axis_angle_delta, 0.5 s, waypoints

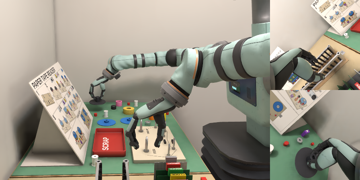R 602 -491 68, 0 -1 -100, 100 3 0, 15, tips 13 25 104, 18 53 106, 3 51 105. L 449 250 174, 0 0 -100, -100 0 0, 35, tips 12 -15 105, 18 -63 105, 4 -63 105. Base. Camera 530 802 438, -9 -97 -25, -100 8 3

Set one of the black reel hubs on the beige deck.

right position: -4.8 11.4 1.5; rotation: 0.11 0.15 0.98 3.3; gripper: 0.1; thumb: 0.1 1.1 -0.3; index: -0.1 -0.8 -0.2; middle: 0.0 -0.5 -0.2
left position: 0.0 0.0 0.0; gripper: 3.5; thumb: 0.0 0.0 0.0; index: 0.0 0.0 0.0; middle: 0.0 0.0 0.0
base: 0.0 0.0 0.0
